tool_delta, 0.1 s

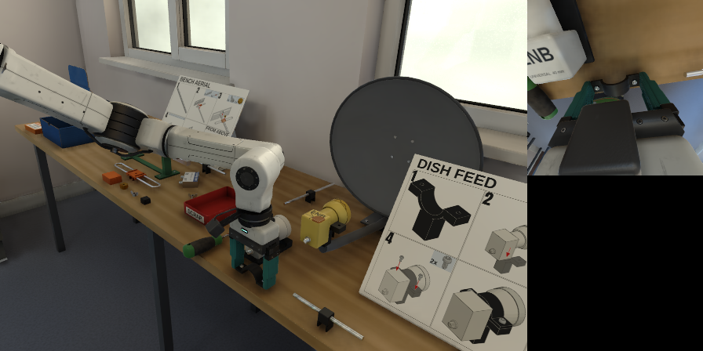R -10 501 663, 0 100 0, 72 0 -70, 83. Base. Camera 526, 1 39 92, 100 -2 0

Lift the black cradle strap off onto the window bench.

R500500509500500500494 B500500500
